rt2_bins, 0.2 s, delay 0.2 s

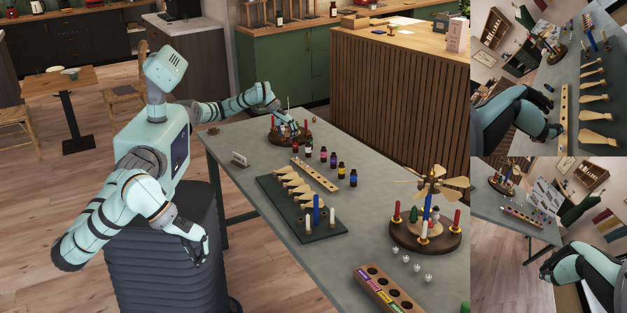R 320 -544 312, 0 0 -100, 100 -8 0, 0, tips 12 36 104, 18 44 105, 3 41 105. L 431 348 195, 1 -2 -100, -95 30 -2, 29, tips 13 -18 104, 17 -60 105, 3 -61 105. Base. Camera 602 -1241 928, -21 87 -45, 98 19 -10

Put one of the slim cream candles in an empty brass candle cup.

0 128 128 128 128 128 128 255 128 128 128 128 128 128 128 128 128 137 91 128 128 128 107 161 128 128 128 128 128 128 128 128 128 128 128 128
